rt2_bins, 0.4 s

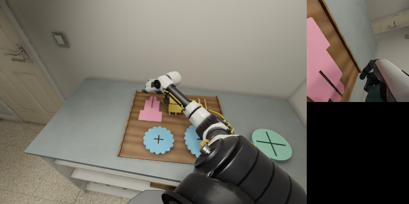R 530 -538 74, 32 -40 -86, 78 63 -1, 35, tips 15 13 111, 15 81 112, 6 44 74, -10 40 66, -21 39 60. Base. Head -45 45. Camera 49 -63 679, 50 -50 -71, -71 -71 0

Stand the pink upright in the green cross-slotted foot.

0 137 117 89 128 128 128 163 128 128 128 128 128 128 128 128 128 128 128 128 128 128 128 128 128 128 128 128
